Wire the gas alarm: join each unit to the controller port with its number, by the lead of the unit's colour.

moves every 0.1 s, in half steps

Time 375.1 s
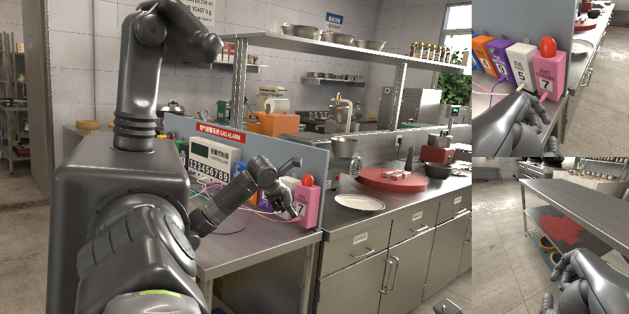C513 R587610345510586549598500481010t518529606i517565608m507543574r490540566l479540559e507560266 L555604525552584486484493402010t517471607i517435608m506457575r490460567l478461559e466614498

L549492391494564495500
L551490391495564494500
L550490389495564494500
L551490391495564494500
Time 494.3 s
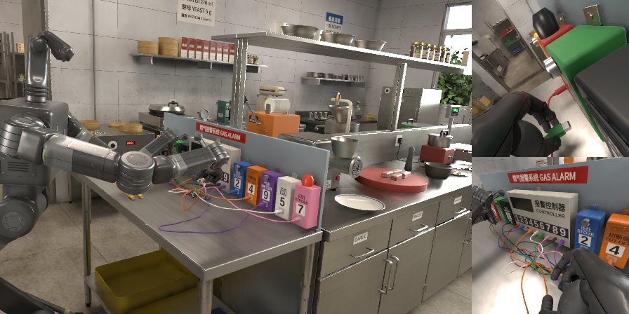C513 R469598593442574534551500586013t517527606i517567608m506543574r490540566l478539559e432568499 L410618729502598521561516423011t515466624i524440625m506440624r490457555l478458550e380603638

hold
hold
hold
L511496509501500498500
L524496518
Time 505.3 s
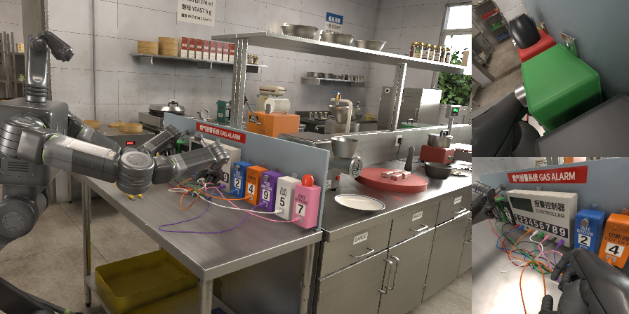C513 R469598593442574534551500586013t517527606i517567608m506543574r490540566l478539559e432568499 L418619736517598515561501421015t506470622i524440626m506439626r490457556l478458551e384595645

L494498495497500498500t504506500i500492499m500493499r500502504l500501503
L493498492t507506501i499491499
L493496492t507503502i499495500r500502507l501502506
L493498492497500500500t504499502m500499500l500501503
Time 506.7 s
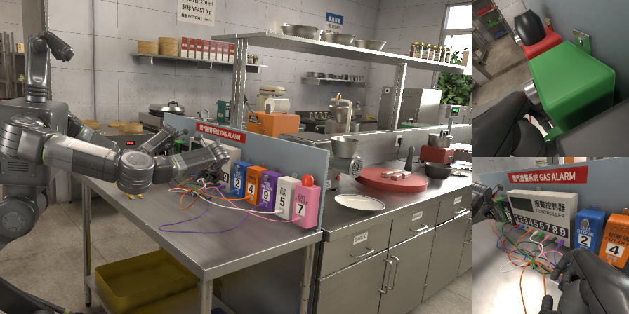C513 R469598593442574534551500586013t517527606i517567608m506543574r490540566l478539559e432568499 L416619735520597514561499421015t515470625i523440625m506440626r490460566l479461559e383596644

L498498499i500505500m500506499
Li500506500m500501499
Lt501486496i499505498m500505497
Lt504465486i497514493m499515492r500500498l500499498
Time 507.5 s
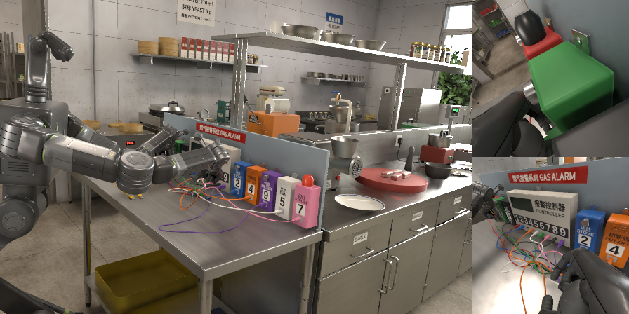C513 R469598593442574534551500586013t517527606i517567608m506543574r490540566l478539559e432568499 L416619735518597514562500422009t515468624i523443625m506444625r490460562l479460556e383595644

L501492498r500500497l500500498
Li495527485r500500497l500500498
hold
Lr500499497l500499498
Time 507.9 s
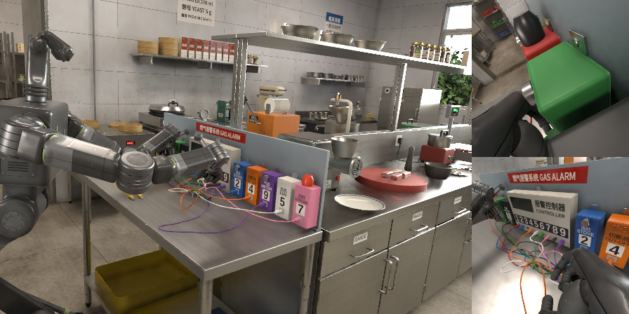C513 R469598593442574534551500586013t517527606i517567608m506543574r490540566l478539559e432568499 L416618735516598513563500422009t515468624i523444625m506444625r490460559l479460553e384595645

Lt509447463i494528484m498528482
L501496498504502498500t510446461i494530483m498529481
L500496497507502498500t510445460i494530482m498529480r499499499l500499499
L504496498507500498500
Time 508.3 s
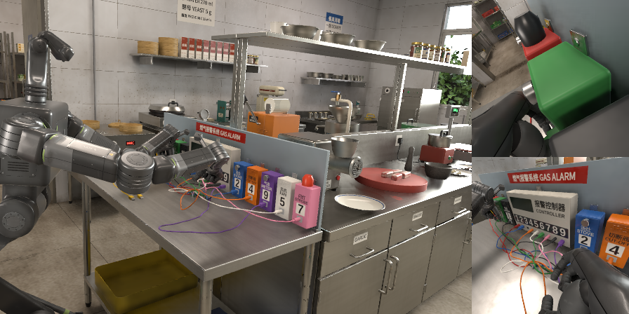C513 R469598593442574534551500586013t517527606i517567608m506543574r490540566l478539559e432568499 L416618735517597515562501422009t515468624i523443625m506444625r490459557l479459551e383596644

L509498502504496498500
L515498504501492498500r500498499
L518496503501492498500
L521496506501492498500
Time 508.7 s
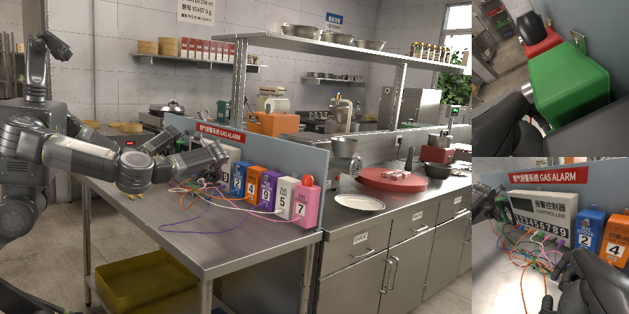C513 R469597593442574534551500586013t517527606i517567608m506543574r490540566l478539559e432568499 L417619735516597517566502425009t513467624i523444625m506444625r490457556l478458551e384595645

L524496505501492498500
L527496508502492497500
L530496508502494497500
L528496506500496497500
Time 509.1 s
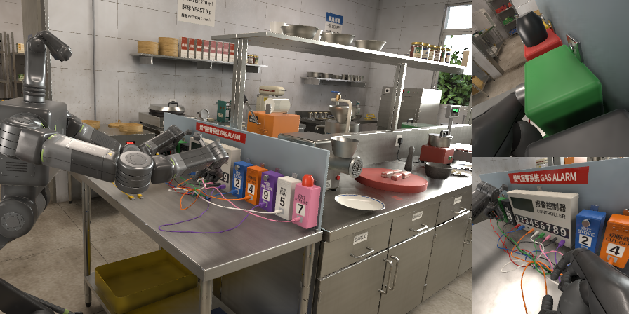C513 R469597593442574534551500586013t517527606i517567608m506543574r490540566l478539559e432568499 L418619737515597518570503429009t510466623i523444625m506442626r490457556l478458551e385591647

L527496501500498497500
L527496501
L527498498m498533478
L526500500
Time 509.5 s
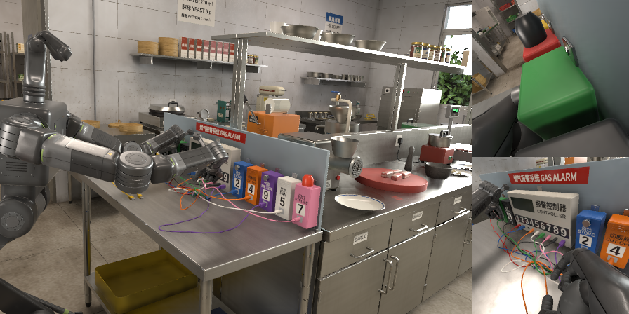C513 R469597593442574534551500586013t517527606i517567608m506543574r490540566l478539559e433568499 L419619737514597518572502431008t507465622i523443625m506441626r490457556l478458551e385589648

hold
L526500502
hold
hold
L527498501501506496500
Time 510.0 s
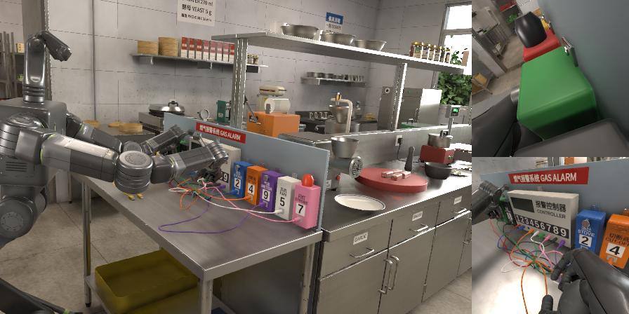C513 R469597593443574534551500586013t517527606i517567608m506543574r490540566l478539559e432568499 L419619737514597518572503431008t507465622i522443625m506441626r490457556l478458551e386589648

L514498498501518496500
L498496496501528496500
L495496496502526497500
L500496497501514498500
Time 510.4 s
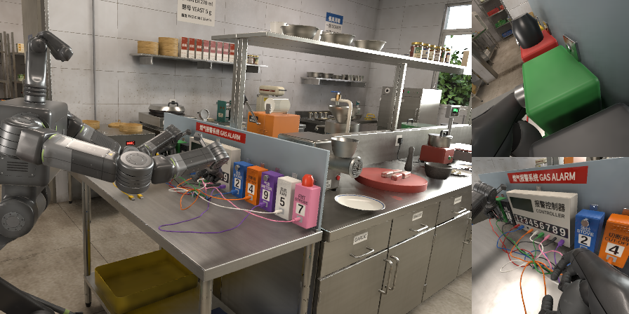C513 R470598593442574534551500586013t517527606i517567608m506543574r490540566l478539559e432568499 L418619737517597517564502423009t510466623i523443625m506443626r490457556l478458551e384594645

hold
hold
Lt510454473i496524488m498524485
Lt503483494i499508497m499509496
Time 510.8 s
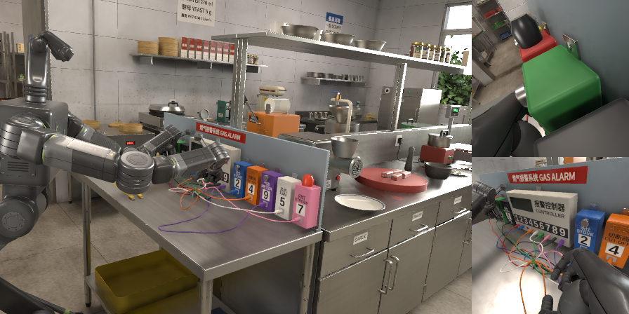C513 R469598593442574534551500586013t517527606i517567608m506543574r490540566l478539559e433568499 L418619737517597517563502422009t511467623i523443625m506443626r490457556l478458551e384594645

L502496497t500501500i500499500m499500500
Lt500501500m500499500
L500496497t500501500i500499500m500499500
L500492497t500501499i500498499m500498499
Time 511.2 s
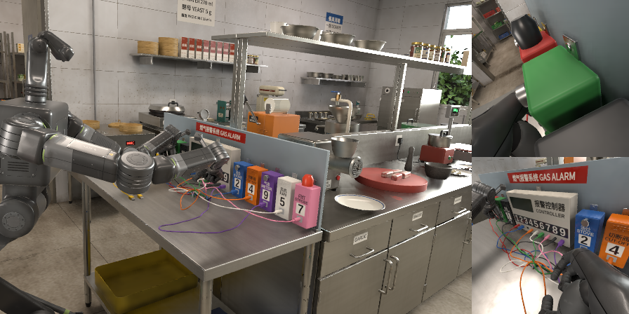C513 R469598593442574534551500586013t517527606i517567608m506543574r490540566l478539559e432568499 L418618737518597517563502422014t510469623i523441626m506440627r490457556l478458551e384595645

L495478494t501504500i500495500m500494499r500501501l500501501
L487460487t503505501i500491500m500492499r500501502
L468438473t504503501m500495499r500502506l500502505
L446430461500504500500i501498500r500501504l501501504
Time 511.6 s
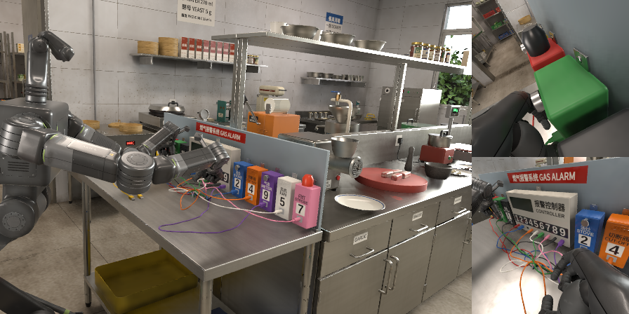C513 R469598593442574534551500586013t517527606i517567608m506543574r490540566l478539559e432568499 L417614736518597517562502422025t512473624i523434625m506434625r490458557l478459552e384595644

L420438453500518500500t502499500r500501507l501502504
L400456453500532500500r500501505l501501504
L386480458499548502500i500501500m500501500r500501503
L381492464500560503500r500500502
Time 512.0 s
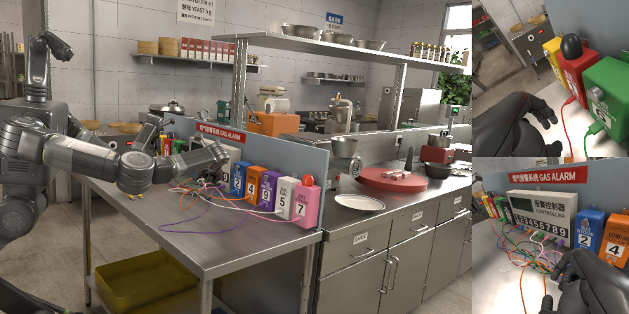C513 R469598593442574534551500586013t517527606i517567608m506543574r490540566l478539559e432568499 L402604727520597514551502414025t515473624i524433625m506433625r490460565l479462558e379604638

L379500467500566503500r500500501
L378500469503568502500
L378502469502568501500
L379502467502568501500
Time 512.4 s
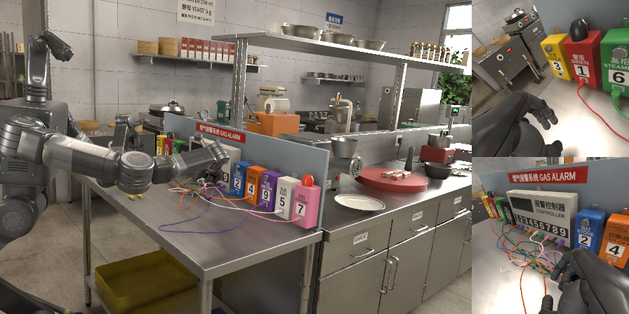C513 R469598593442574534551500586013t517527606i517567608m506543574r490540566l478539559e432568499 L377605720524597504506503400024t515473624i524434625m506434625r490460566l479461559e366614640

L380502466502568501500
L383500468503564502500e409518549
L502498497500502500500
hold
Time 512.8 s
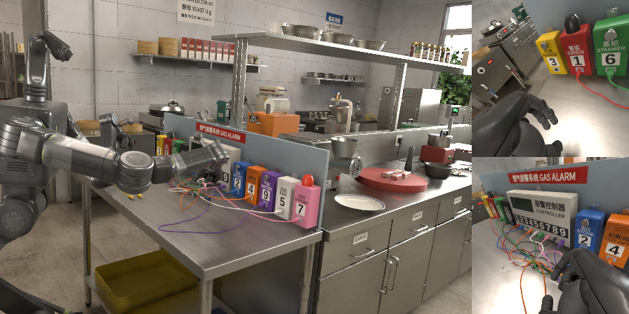C513 R469598593442574534551500586013t517527606i517567608m506543574r490540566l478539559e432568499 L367605718524597500487503401024t515473624i524434625m506434625r490460566l479461559e360616643

hold
hold
hold
L500484500
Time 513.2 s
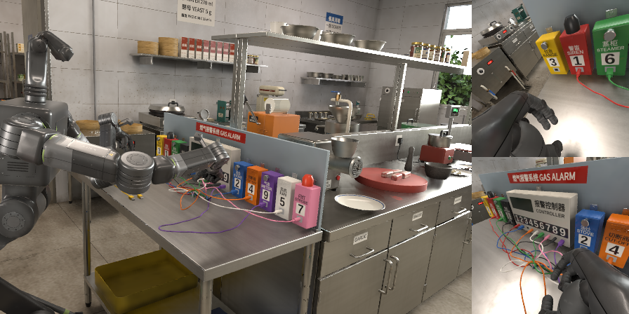C513 R469598593442574534551500586013t517527606i517567608m506543574r490540566l478539559e432568499 L367605717524597500486503401024t515473624i524434625m506434625r490460566l479461559e360616643

L500466500
L500446500
L500436497
L500440497
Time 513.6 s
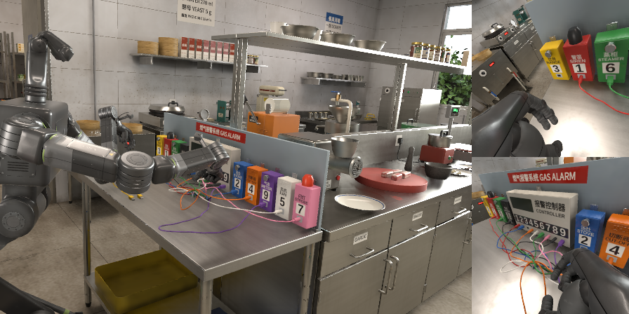C513 R469598593442574534551500586013t517527606i517567608m506543574r490540566l478539559e432568499 L367595718524597500487503401024t515473624i524434625m506434625r490460566l479461559e361612649

L500454497e515472527
L498474499e513482513
hold
hold
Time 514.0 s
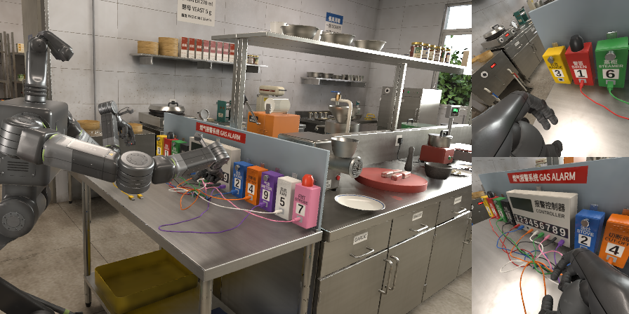C513 R469598593442574534551500586013t517527606i517567608m506543574r490540566l478539559e432568499 L367591718524597500486503401024t515473624i524434625m506434625r490460566l479461559e363608652

hold
hold
B501494501
B503484502
B505471504
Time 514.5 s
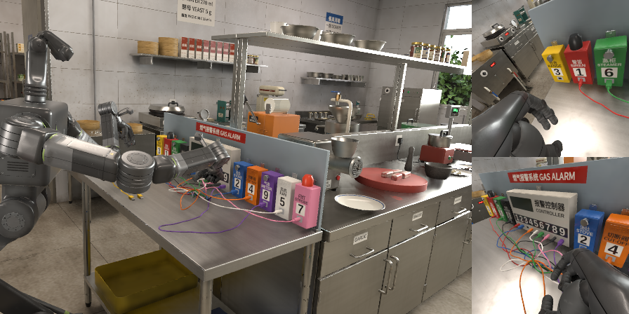C513 R470598592442575533551501586013t517527606i517567608m506543574r490540566l478539559e434568497 L367592716524597500487503401024t515473624i524434625m506434625r490460566l479461559e364608650

B506460505
B508451507
B509443508
B510437509
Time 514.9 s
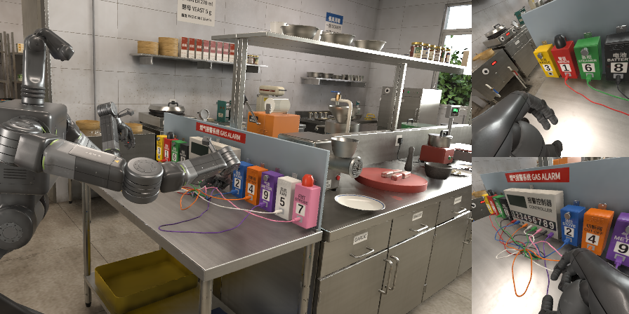C513 R479598573441574533549500587013t517527606i517567608m506543574r490540566l478539559e442568481 L373591695524597501489503401024t515473624i524434625m506434625r490460566l479461559e370608633

B511433509
B512432510
B511433510
B510436509
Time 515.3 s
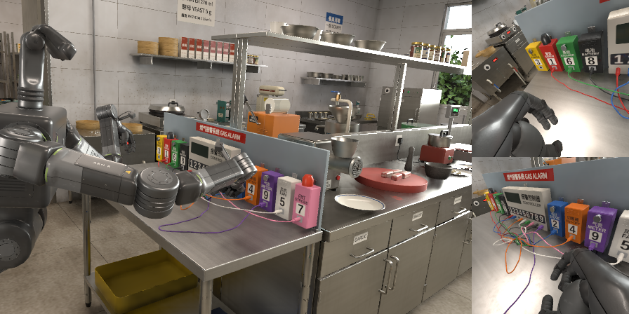C513 R490598551441574531546500589013t517527606i517567608m506543574r490540566l478539559e456568458 L381591670524597501492503400024t515473624i524434625m506434625r490460566l479461559e379608608

B509441508
B509449507
B507457506
B505468504
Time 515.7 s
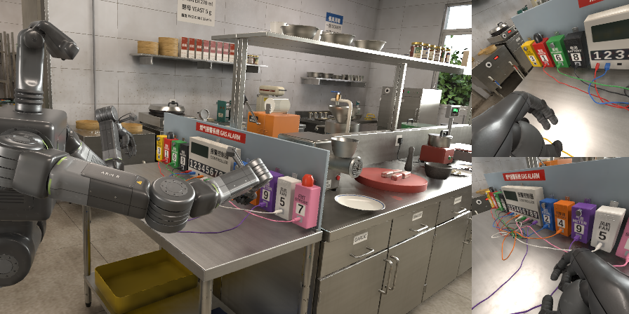C513 R498598535440574530545500589013t517527606i517567608m506543574r490540566l478539559e467568441 L387591652524597502494504400024t515473624i524434625m506434625r490460566l479461559e387608589

B503479503
hold
hold
hold
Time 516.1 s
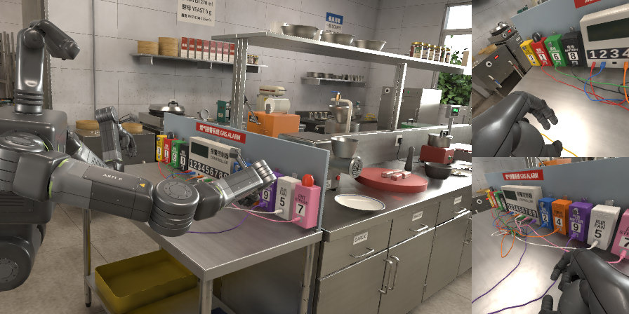C513 R499598533440574529544500590013t517527606i517567608m506543574r490540566l478539559e470568436 L387591650524597502494503400024t515473624i524434625m506434625r490460566l479461559e389608584

hold
hold
hold
hold
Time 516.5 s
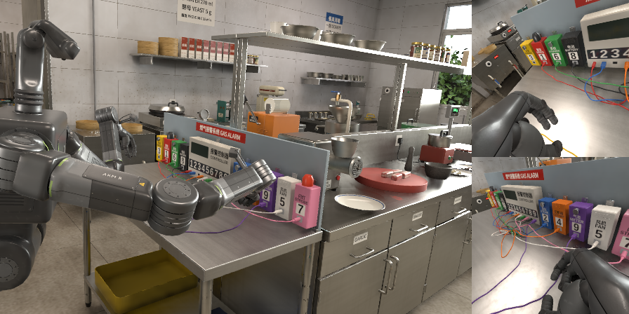C513 R499598533440574529544500590013t517527606i517567608m506543574r490540566l478539559e469568437 L388591650524597502494503400024t515473624i524434625m506434625r490460566l479461559e389608584

hold
hold
hold
hold
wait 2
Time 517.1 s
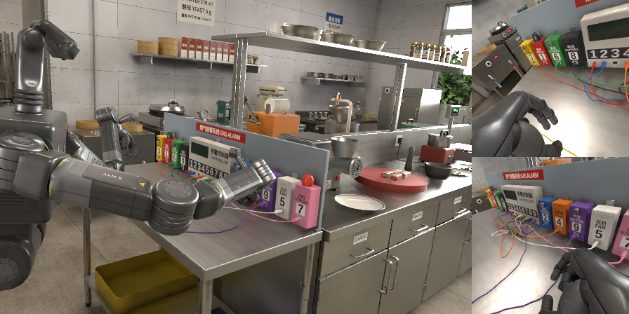C513 R499598533440574529544500590013t517527606i517567608m506543574r490540566l478539559e469568437 L387591650524597502494503400024t515473624i524434625m506434625r490460566l479461559e389608584

L497498500502502501500
L496498505506504502500e480510503
L494498511512508504500e462518504
L495496514515512507500e445524506
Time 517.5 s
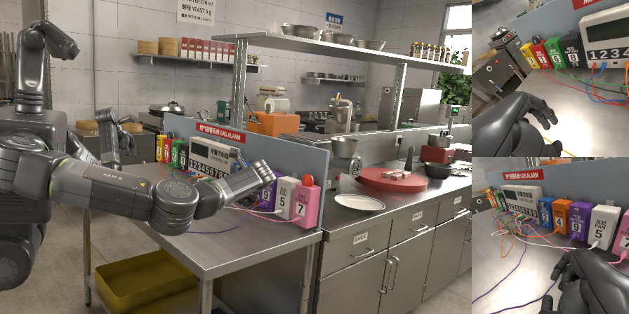C513 R499598533440574529544500590013t517527606i517567608m506543574r490540566l478539559e469568437 L387591651522597504491507401024t515473624i524434625m506434625r490460566l479461559e386610584

L496496515517518508500e432524506
L501496516518522509500e417526507
L506498512521528509500e404524507
L511500506520532507500e394520507
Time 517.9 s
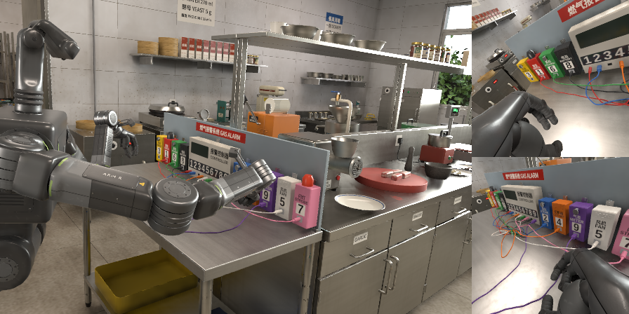C513 R499598533440574529544500590013t517527606i517567608m506543574r490540566l478539559e469568437 L387591655518598513477517404024t515473624i524434625m506434625r490460566l479461559e371614586

L518504496517536508500e387512506
L525506487512540507500e383502508
L531512476506544505500e381492507
L532518464499544504500e385482508
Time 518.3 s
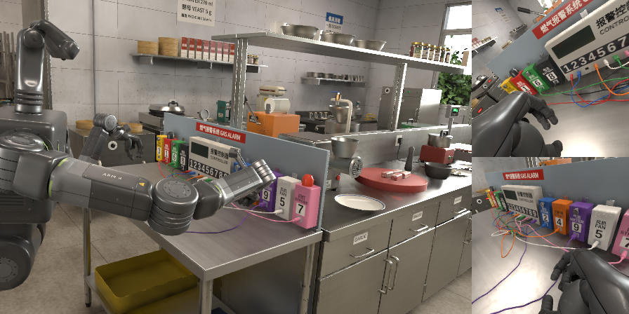C513 R499598533440574529544500590013t517527606i517567608m506543574r490540566l478539559e469568437 L392593653517597517450523417024t515473624i524434625m506434625r490460566l479461559e349615587

L534524453495544504500e388474507
L533530444488542503500e397466506
L529532439483540502500e408462508
L523530437479534501500e421458507
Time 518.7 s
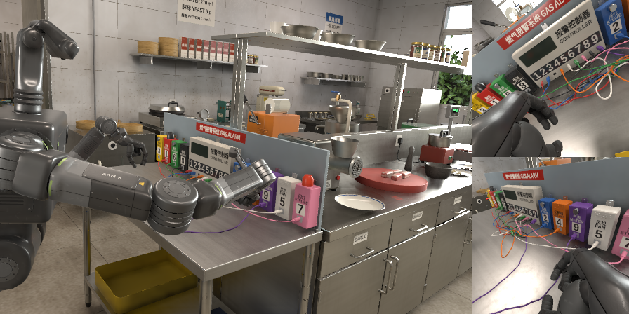C513 R499598533440574529544500590013t517527606i517567608m506543574r490540566l478539559e469568437 L398599642517598504429515432024t515473624i524434625m506434625r490460566l479461559e329609589

L518528438479530501500e434460507
L512524441479524501500e444462507
L508520450482518501500e458468505
L505516461484514501500e469476504
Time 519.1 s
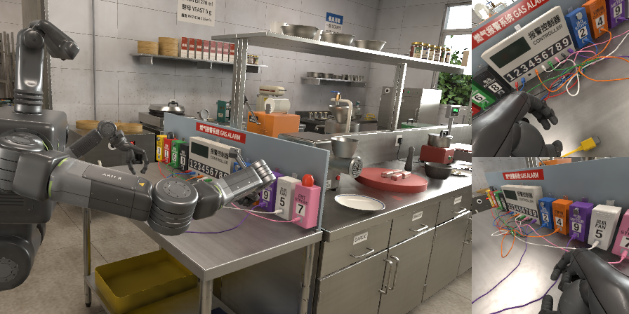C513 R499598533440574529544500590013t517527606i517567608m506543574r490540566l478539559e469568437 L401604632515598490420507441024t515473624i524434625m506434625r490460566l479461559e318602590

L502508474489510501500e482482504
L501504486e490490503
hold
hold
hold
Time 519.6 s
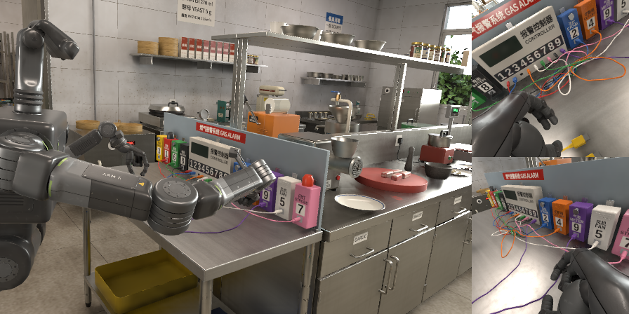C513 R499598533440574529544500590013t517527606i517567608m506543574r490540566l478539559e469568437 L401606629514598485417503444024t515473624i524434625m506434625r490460566l479461559e315599591

L503518492m500499500
L507542488
L512568481
L513578480500500497500
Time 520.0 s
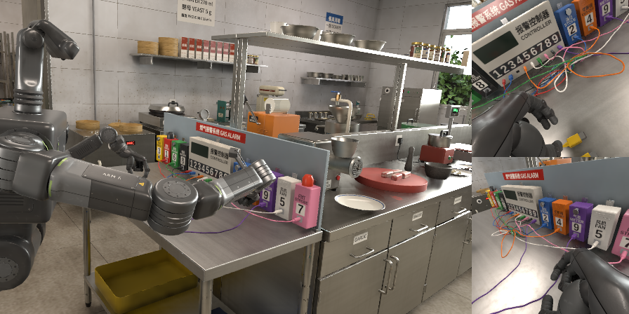C513 R499598533440574529544500590013t517527606i517567608m506543574r490540566l478539559e469568437 L402611628514598485417503444025t515473624i524434625m506433625r490460566l479461559e315602588

L511574483
L507562488
L503546492
L501536496
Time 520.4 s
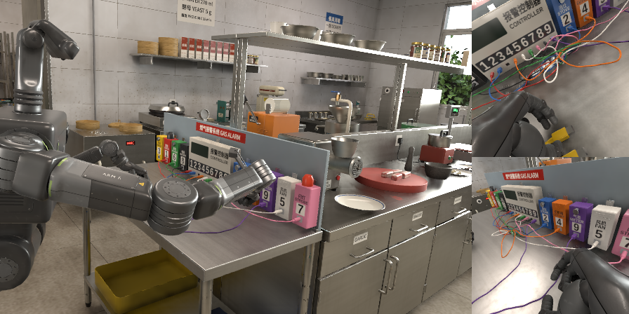C513 R499598533440574529544500590013t517527606i517567608m506543574r490540566l478539559e469568437 L404625625515598484417504444025t515473624i524434625m506433625r490460566l479461559e314607581

L500520497
hold
Lm500500501
Lt500501501
hold
Lt500497501i500505500m500504501
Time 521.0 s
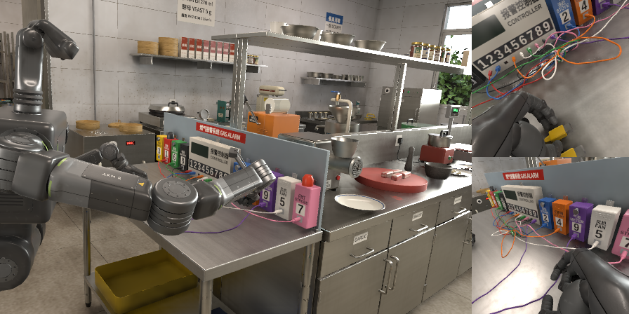C513 R499598533440574529544500590013t517527606i517567608m506543574r490540566l478539559e469568437 L404627625515598485417504444024t515473624i524434625m506434625r490460566l479461559e314607580

Lt500496500
Lt500494500i500505500m500505500
Lt500494500i500505500m500505500
Lt500495500i500505500m500505500
